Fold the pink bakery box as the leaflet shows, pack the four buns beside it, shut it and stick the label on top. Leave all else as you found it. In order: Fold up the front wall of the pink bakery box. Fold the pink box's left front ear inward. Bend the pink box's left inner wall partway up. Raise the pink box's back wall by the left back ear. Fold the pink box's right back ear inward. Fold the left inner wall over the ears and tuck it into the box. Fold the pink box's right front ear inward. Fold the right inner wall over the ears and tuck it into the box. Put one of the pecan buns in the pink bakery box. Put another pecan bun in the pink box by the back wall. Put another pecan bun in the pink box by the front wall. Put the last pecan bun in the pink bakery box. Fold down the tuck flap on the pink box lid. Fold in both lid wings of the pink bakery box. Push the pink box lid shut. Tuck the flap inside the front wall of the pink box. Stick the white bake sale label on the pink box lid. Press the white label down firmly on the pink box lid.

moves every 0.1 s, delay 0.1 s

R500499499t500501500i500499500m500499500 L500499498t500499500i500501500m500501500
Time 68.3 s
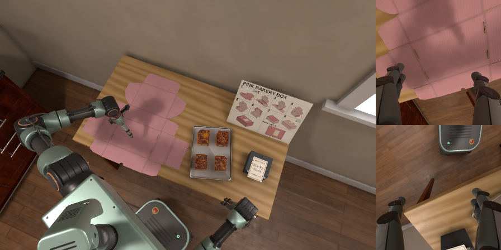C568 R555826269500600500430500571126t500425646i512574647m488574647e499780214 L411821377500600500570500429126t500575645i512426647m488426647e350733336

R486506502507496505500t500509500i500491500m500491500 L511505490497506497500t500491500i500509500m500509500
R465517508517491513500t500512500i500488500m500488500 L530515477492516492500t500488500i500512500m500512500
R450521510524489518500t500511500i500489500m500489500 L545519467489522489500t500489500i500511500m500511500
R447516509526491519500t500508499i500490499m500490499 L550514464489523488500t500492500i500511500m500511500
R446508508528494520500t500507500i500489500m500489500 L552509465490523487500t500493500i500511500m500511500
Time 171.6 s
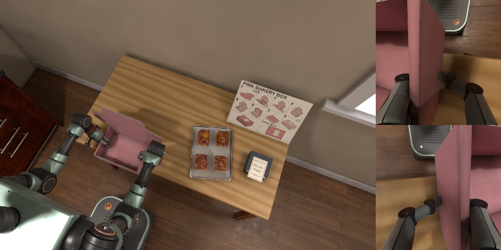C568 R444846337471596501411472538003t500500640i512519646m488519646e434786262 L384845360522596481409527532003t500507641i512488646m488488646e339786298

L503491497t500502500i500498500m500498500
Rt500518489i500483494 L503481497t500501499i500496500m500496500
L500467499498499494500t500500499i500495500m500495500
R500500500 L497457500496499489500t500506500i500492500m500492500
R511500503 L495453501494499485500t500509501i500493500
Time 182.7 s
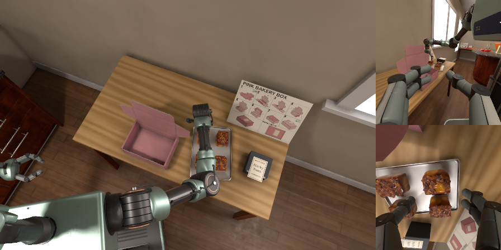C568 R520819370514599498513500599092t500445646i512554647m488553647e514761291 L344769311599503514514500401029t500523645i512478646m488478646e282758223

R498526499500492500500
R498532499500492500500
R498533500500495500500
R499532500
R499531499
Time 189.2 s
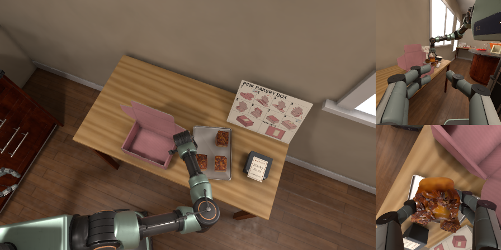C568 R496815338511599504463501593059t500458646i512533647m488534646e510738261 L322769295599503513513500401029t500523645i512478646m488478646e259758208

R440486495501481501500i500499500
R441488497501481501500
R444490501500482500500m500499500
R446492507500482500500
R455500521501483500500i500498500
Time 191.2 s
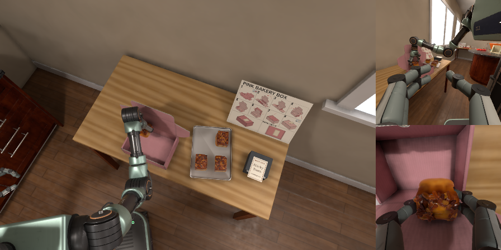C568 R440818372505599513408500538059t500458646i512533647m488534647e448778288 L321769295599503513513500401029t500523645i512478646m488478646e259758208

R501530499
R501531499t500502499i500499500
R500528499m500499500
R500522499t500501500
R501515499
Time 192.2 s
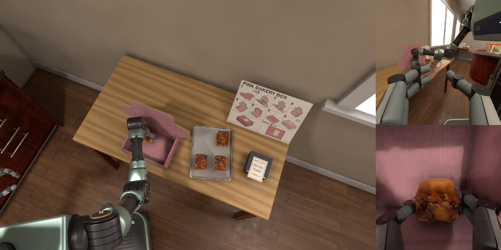C568 R440841372505599513407500538060t500457646i512533647m488535647e445780285 L322769295599503513513500401029t500523645i512478646m488478646e259758208

R501500499
Rt500503499i500498499
Rt500499500i500503500m500503500
Rt500495500i500511500m500510500
Rt500493500i500514500m500513500
Rt500494500i500513500m500511500
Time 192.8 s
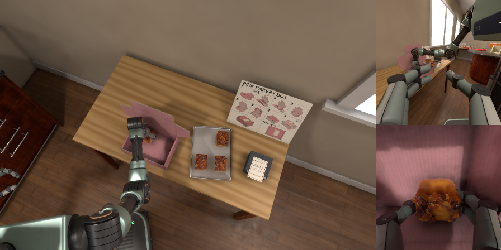C568 R440841372505599513407500538067t500456646i512539647m488540647e445780285 L322769295599503513513500401029t500523645i512478646m488478646e259758208

Rt500495500i500507500
Rt500498500m500502500
hold
R500493499t500501500
R501477499
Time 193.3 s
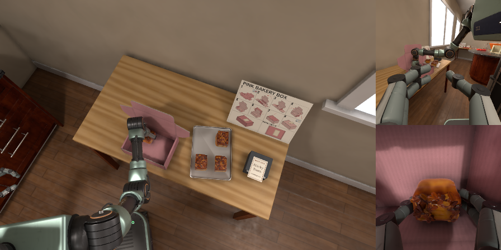C568 R440841372505599513407500538080t500451646i512548647m488548647e446780285 L322769295599503513513500401029t500523645i512478646m488478646e259758208

R501462500
R501455500
R506458494500501500500
R521471480499505500500
R536483466499509500500
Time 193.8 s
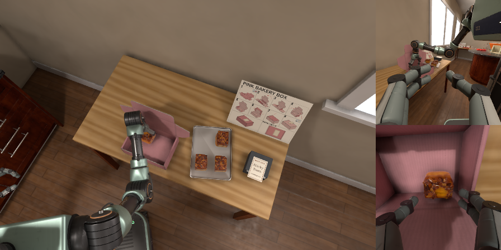C568 R442822370505599513408500539079t500451646i512548647m488548647e449779286 L321769295599503513513500401029t500523645i512478646m488478646e259758208

R542489461499510501500
R544489460500511501500
R543490461500512501500
R540494463499515500500
R532503470499521500500
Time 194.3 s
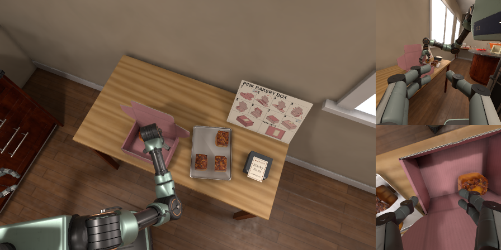C568 R464817350507599512418499557079t500451646i512548647m488548647e478775269 L322769295599503513513500401029t500523645i512478646m488478646e259758208

R525509478499524500500
R514507488499515501500
hold
R500499499500501500500
hold
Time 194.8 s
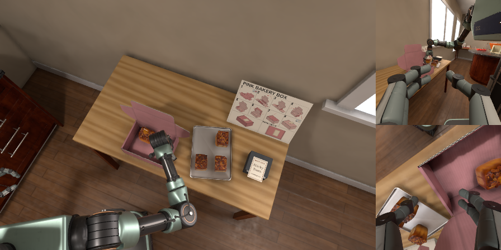C568 R473819342509599508435500576079t500451646i512548647m488548647e492766262 L322769295599503513513500401029t500523645i512478646m488478646e259758208

hold
hold
hold
R500500500
hold
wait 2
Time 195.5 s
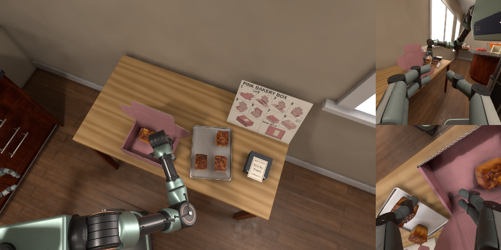C568 R473819343509599508435500576079t500451646i512548647m488548647e491766262 L322769295599503513513500401029t500523645i512478646m488478646e259758208

B503497495
B510489482
B518478465
B526468451
B531462441
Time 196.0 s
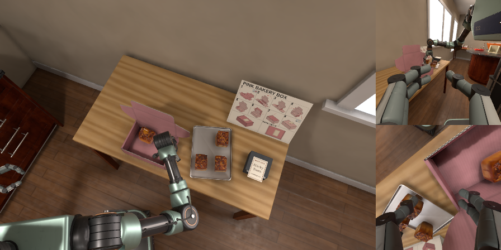C568 R482818341511599508439500579079t500451646i512548647m488548647e497767261 L328769301600503508508501400029t500523645i512478646m488478646e262758220

B534457433
B535456431
B534458434
B531462439
B524469451
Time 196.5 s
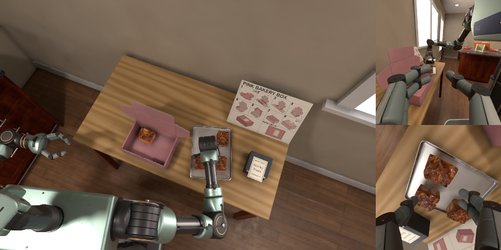C568 R530820335511599505460500592079t500451646i512548647m488548647e524766252 L371769334599503484484500401029t500523645i512478646m488478646e285758269

B517478465
B509488481
hold
R495496498
hold
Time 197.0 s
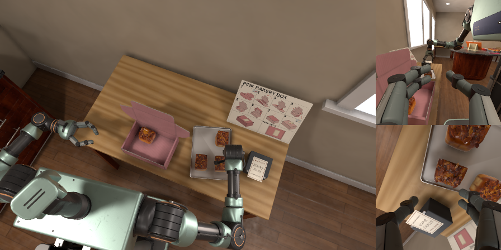C568 R551820327511599504471500596079t500451646i512548647m488548647e536766245 L394769343596504472472500404029t500523645i512478646m488478646e300758289

hold
hold
hold
hold
hold
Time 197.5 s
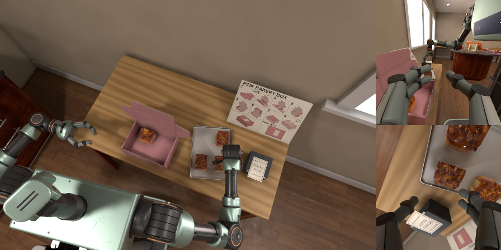C568 R550820327512599504471500596079t500451646i512548647m488548647e535767246 L393769343596503473473500404029t500523645i512478646m488478646e300759289

hold
hold
R515499515500513500500
R528498533500525499500
R522498546500526499500
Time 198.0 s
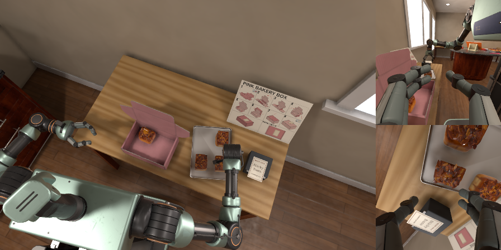C568 R552819329512599503478500597079t500451646i512548647m488548647e534768249 L392769343596503473473500404029t500523645i512478646m488478646e300758289

R507499551500522499500
R490498551500515499500
R477498550500508498500
R470498549500504498500
R471499544501503499500
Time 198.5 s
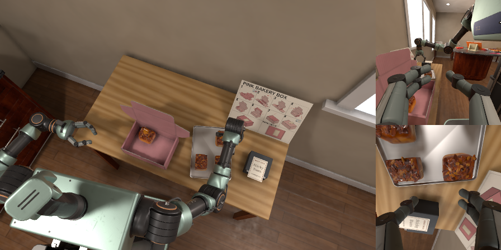C568 R554819355513599498512501599079t500451646i512548647m488548647e519773282 L392769343596503473473500404029t500523645i512478646m488478646e300758289

R481499528
hold
R500500499
hold
hold
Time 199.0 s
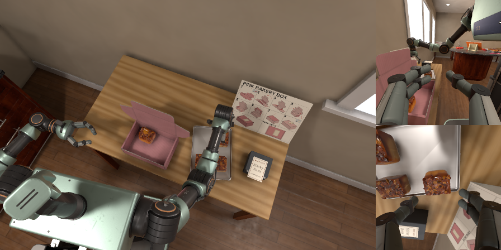C568 R545819368514599498515500599079t500451646i512548647m488548647e511771294 L392769343596503473473500404029t500523645i512478646m488478646e300758288

hold
R498513499500498500500t500493500i500506500m500507500
R496527499500497500500
R496534498500497500500
R498533498500498500500m500502499
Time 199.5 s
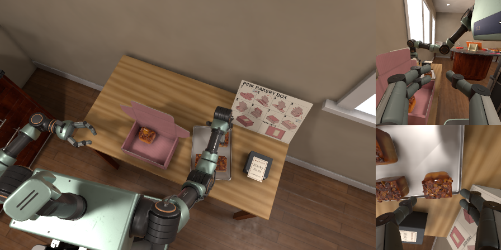C568 R545825368514599498512500599088t500447646i512552647m488552647e510772294 L392769343596503473473500404029t500523645i512478646m488478646e300758288

R499532498
R500530499
R500518499
R500506499
hold
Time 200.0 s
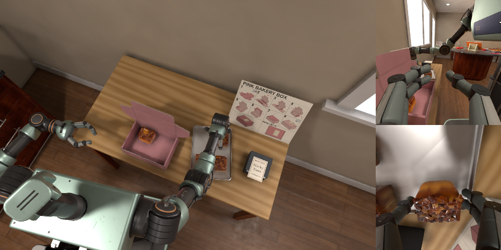C568 R544841367514599498511501599092t500445646i512553647m488554646e507773295 L392769343596503473473500404029t500523645i512478646m488478646e300758288

hold
hold
hold
hold
R501499500
hold
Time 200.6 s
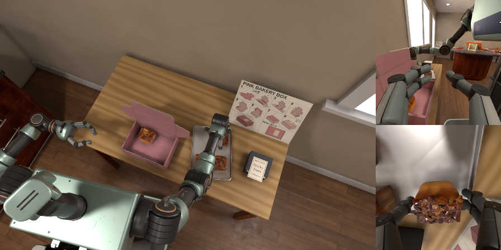C568 R544841367514599498511500599092t500445646i512553647m488554646e507773295 L392769343596503473473500404029t500523645i512478646m488478646e300758288

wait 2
Rt500510500i500493500m500491501
Rt500514500i500489500m500487501
Ri500489500m500488500
Ri500489500m500489500
Ri500496500m500496500
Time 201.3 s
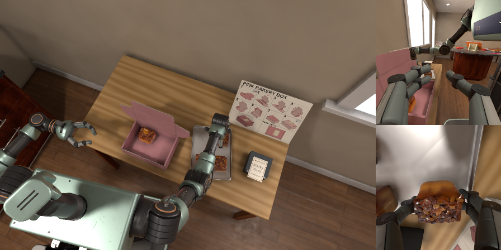C568 R544841368514599498511500599072t500455646i512545647m488544647e507773295 L392769343596503473473500404029t500523645i512478646m488478646e300758288

Rt500504500i500495500m500495500
Rt500496500i500498500m500498500
Rt500500499i500495499m500494499
R500493498t500501499i500495499
R500484498
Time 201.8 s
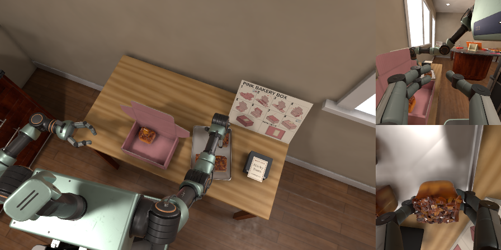C568 R544841368514599498511500599068t500454645i512538647m488540647e507773295 L392769343596503473473500404029t500523645i512478646m488478646e300758288

R500474499t500503500i500497500m500496500
R500465499t500504500i500497500m500496500
R500460499
R500459499i500497500
R504460490500492501500t500504500m500496500
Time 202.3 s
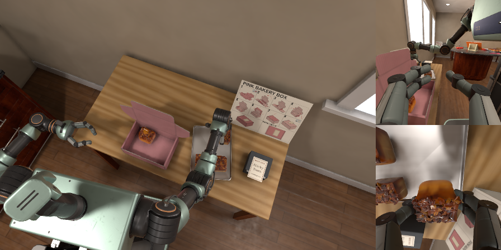C568 R544825367514599499510500599063t500456645i512535646m488537647e509773293 L392769343596503473473500404029t500523645i512478646m488478646e300758288

R511458473500478501500i500497500
R512462455500471501500
R508468445500471501500t500504500i500497500
R502475443499475501500m500497500
R499480446499479501500
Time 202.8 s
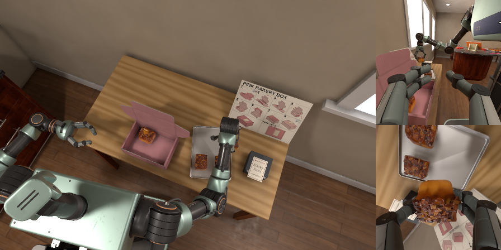C568 R548805348513599505470499595060t500457645i512534647m488536647e522773276 L392769343596503473473500404029t500523645i512478646m488478646e300758288

R497485454500483501500t500504500m500496500
R497490470499489501500i500497500
R498496487
R499499498
hold
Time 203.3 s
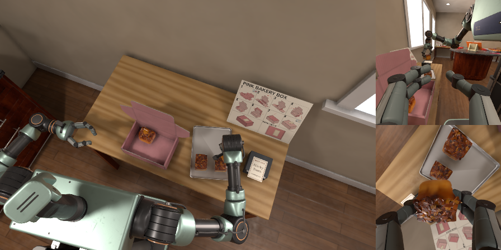C568 R547800332511599506450500587058t500458646i512532647m488534647e539762252 L392769343596503473473500404029t500523645i512478646m488478646e300758288

Rt500502500i500499500
B498503503
R500499498 B491512512
Rm500498500 B482525525
B474536536
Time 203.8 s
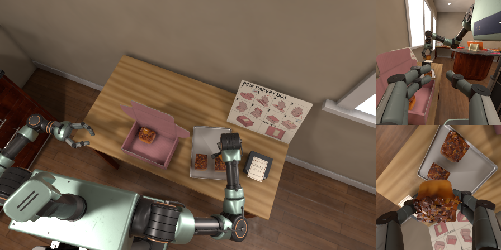C568 R543801334510599506448500586058t500458646i512532647m488534647e538762253 L389769341597504475475500403029t500523645i512478646m488478646e297758286

Rt500501500 B468544544
B465547547
B464548549
B468544544
B473537538
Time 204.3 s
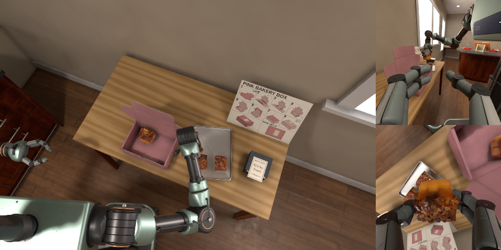C568 R498800340510599508435500576059t500458646i512532647m488534647e510762259 L344769321600503492492500400029t500523645i512478646m488478646e268758254

B480527529
B488516518
hold
hold
hold
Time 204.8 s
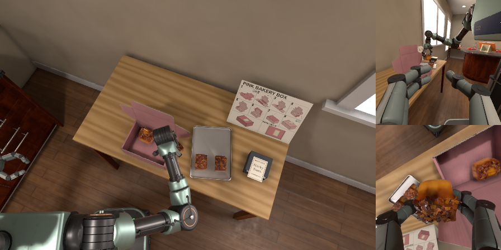C568 R480800341509599509429500571059t500458646i512532647m488534647e494762262 L328769310600503499499500400029t500523645i512478646m488478646e254759234

hold
hold
hold
hold
hold
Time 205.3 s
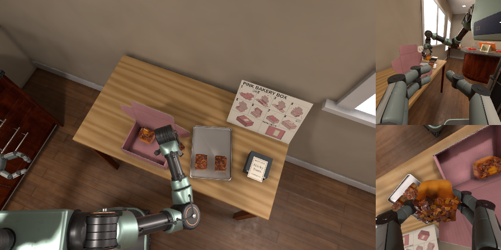C568 R480800341509599509430500571059t500458646i512532647m488534647e495762262 L328769311600503499499500400029t500523645i512478646m488478646e254758235

hold
hold
R489501511500490500500
R478505523501481500500
R472515531501480500500
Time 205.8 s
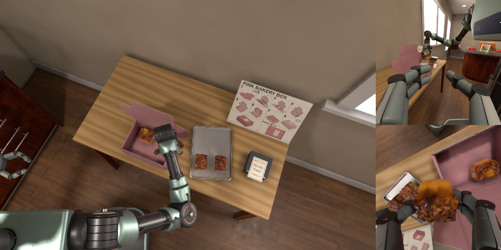C568 R478801345507599509423500564059t500457646i512532647m488534647e492765264 L329769311600503499499500400029t500523645i512478646m488478646e254758235

R472524534501483499500
R472530534501484499500
R475529530501486499500
R485518518501491499500
hold
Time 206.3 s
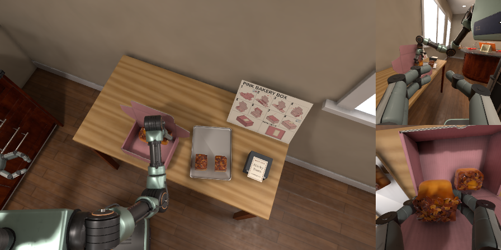C568 R464815362505599512408500539059t500457646i512532647m488534647e465778278 L328769312600503499499500400029t500523645i512478646m488478646e254758235

hold
hold
hold
hold
R500512499
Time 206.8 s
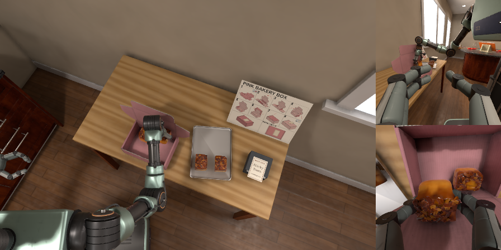C568 R463815362505599513407500537059t500457646i512532647m488534647e463779278 L329769311600503499499500400029t500523645i512478646m488478646e254758234

R500525498
R500531498
R500531499
R500530499
R500529499
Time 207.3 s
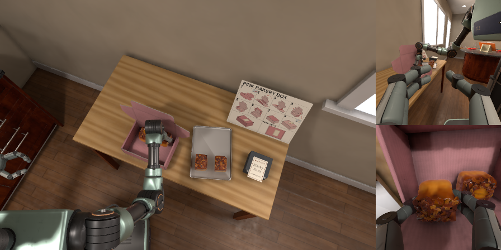C568 R463829362505599512407500538059t500457646i512532647m488534647e460781276 L329769311600503499499500400029t500523645i512478646m488478646e254758235

R500523499
R500516499
R501512498
R500512498
R500507499
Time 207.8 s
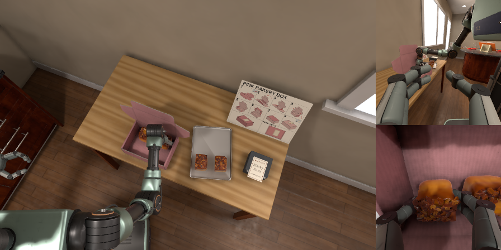C568 R463840362505599512407500538059t500457646i512532647m488534647e457782275 L329769311600503499499500400029t500523645i512478646m488478646e254758235

hold
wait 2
Ri500500499m500499500
Rt500500499i500503500m500502500
Rt500496500i500510500m500509500
Rt500494500i500514500m500512499
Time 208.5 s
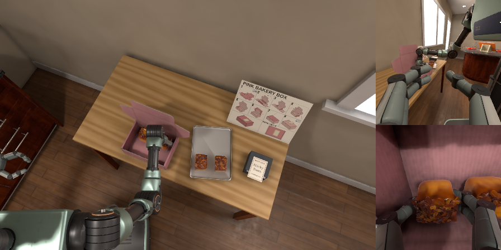C568 R463841362506599513407501538060t500457646i512533646m488535647e457782275 L328769311600503499499500400029t500523645i512478646m488478646e254758235

Ri500512500m500511499
Rt500496500m500509499
Rt500497500m500507500
Rm500505500
R501496499
